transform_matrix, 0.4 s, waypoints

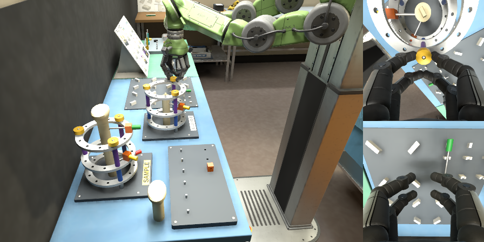R 469 -333 75, 0 0 -100, -3 100 0, 24, tips 18 -20 147, 18 20 146, -18 21 146, -18 -20 146. L 476 -76 172, 1 0 -100, 85 -53 1, 21, tips 19 18 147, 18 -18 147, -18 -6 142, -18 6 142. Base. Camera 524 856 564, -6 -84 -54, -100 8 0
right matrix: -0.999 -0.033 0.001 0.469 -0.033 0.999 -0.004 -0.333 -0.001 -0.004 -1.000 0.075; gripper: 0.024; thumb: 0.018 -0.020 0.147; index: 0.018 0.020 0.146; middle: -0.018 0.021 0.146; ring: -0.018 -0.020 0.146
left matrix: 0.534 0.845 0.006 0.476 0.845 -0.534 -0.003 -0.076 0.001 0.006 -1.000 0.172; gripper: 0.021; thumb: 0.019 0.018 0.147; index: 0.018 -0.018 0.147; middle: -0.018 -0.006 0.142; ring: -0.018 0.006 0.142
base: 0.000 0.000 0.000

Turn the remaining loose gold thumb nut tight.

right matrix: -0.999 -0.033 0.002 0.469 -0.033 0.999 -0.005 -0.333 -0.002 -0.005 -1.000 0.075; gripper: 0.025; thumb: 0.018 -0.021 0.147; ring: -0.018 -0.021 0.146
left matrix: 0.930 0.368 0.005 0.470 0.368 -0.930 0.000 -0.067 0.004 0.002 -1.000 0.172; gripper: 0.020; thumb: 0.019 0.020 0.147; index: 0.018 -0.019 0.147; middle: -0.018 -0.007 0.142; ring: -0.018 0.007 0.142
